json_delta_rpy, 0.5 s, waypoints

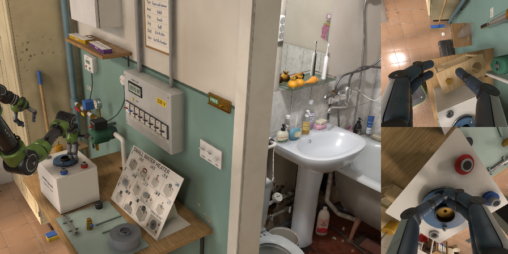R 581 57 237, 0 -1 -100, -74 -67 1, 3, tips 0 -11 145, 12 8 146, -12 10 146. L 550 440 321, 31 14 -94, 87 -44 22, 42, tips 0 30 146, 12 -28 146, -12 -29 147. Base. Camera -407 -1610 1207, 68 62 -40, 67 -74 1

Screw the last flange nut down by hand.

{"right": {"position": {"x": 0.1, "y": 0.5, "z": 2.3}, "rotation": {"roll": 0.1, "pitch": -0.3, "yaw": 6.6}, "grip": 0.10, "thumb": {"thumb_x": 0.0, "thumb_y": -3.7, "thumb_z": 0.9}, "index": {"index_x": 0.0, "index_y": 5.7, "index_z": 1.4}, "middle": {"middle_x": 0.0, "middle_y": 4.5, "middle_z": 1.0}}, "left": {"position": {"x": 0.0, "y": 0.2, "z": 0.0}, "thumb": {"thumb_x": 0.0, "thumb_y": -0.2, "thumb_z": -0.6}, "index": {"index_x": 0.0, "index_y": -0.2, "index_z": 0.1}, "middle": {"middle_x": 0.0, "middle_y": -0.2, "middle_z": 0.1}}}
